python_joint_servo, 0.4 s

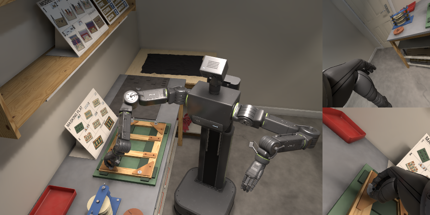R joints 101 51 -123 85 64 -80 117, 565 -411 62, -1 0 -100, 24 -97 -1, 7, tips 12 29 105, 21 49 105, 5 47 105, -9 36 47, -18 35 43. L joints 157 94 -140 129 84 -71 23, 421 331 226, 0 0 -100, -96 26 0, 81, tips 13 10 103, 18 -89 104, 3 -90 105, -11 -90 102, -24 -88 86. Torso joints 723. Base. Camera 1271 390 1243, -68 -42 -60, -51 86 -3
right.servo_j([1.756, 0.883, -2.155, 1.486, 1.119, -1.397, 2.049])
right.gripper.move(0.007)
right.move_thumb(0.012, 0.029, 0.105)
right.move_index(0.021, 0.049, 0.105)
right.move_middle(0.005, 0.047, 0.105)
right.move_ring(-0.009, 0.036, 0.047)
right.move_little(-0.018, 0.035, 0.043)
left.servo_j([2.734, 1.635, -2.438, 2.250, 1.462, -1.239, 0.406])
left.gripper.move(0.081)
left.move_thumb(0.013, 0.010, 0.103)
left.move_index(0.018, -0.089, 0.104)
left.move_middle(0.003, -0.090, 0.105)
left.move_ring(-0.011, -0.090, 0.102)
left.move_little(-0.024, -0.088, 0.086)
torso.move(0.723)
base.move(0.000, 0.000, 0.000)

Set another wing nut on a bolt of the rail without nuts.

right.servo_j([1.755, 0.880, -2.154, 1.484, 1.123, -1.404, 2.054])
right.gripper.move(0.010)
right.move_thumb(0.012, 0.026, 0.105)
right.move_index(0.022, 0.051, 0.105)
right.move_middle(0.005, 0.050, 0.105)
right.move_ring(-0.009, 0.035, 0.047)
right.move_little(-0.018, 0.034, 0.043)
